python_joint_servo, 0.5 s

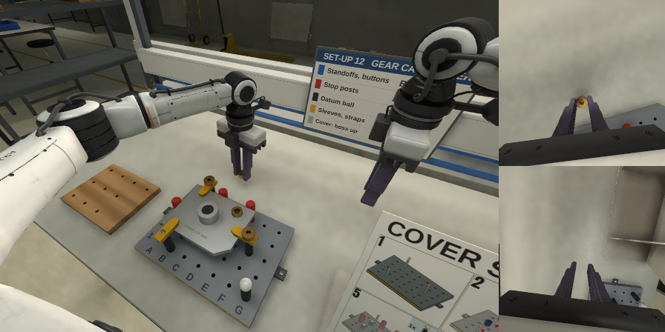R joints 107 22 -99 83 -75 89 -21, 502 -89 168, 0 0 -100, -99 16 0, 27. L joints 81 31 -82 68 82 -90 19, 576 223 45, 0 0 -100, -30 -96 0, 27. Torso joints 373. Base. Camera 148 31 498, 69 27 -67, 37 -93 0
right.servo_j([1.859, 0.381, -1.736, 1.450, -1.301, 1.552, -0.365])
right.gripper.move(0.027)
left.servo_j([1.417, 0.548, -1.439, 1.192, 1.431, -1.567, 0.336])
left.gripper.move(0.027)
torso.move(0.373)
base.move(0.000, 0.000, 0.000)

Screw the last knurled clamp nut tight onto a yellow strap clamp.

right.servo_j([1.861, 0.381, -1.735, 1.449, -1.300, 1.554, -0.366])
left.servo_j([1.547, 0.771, -1.382, 1.587, 1.561, -1.741, 1.034])
left.gripper.move(0.000)
torso.move(0.372)
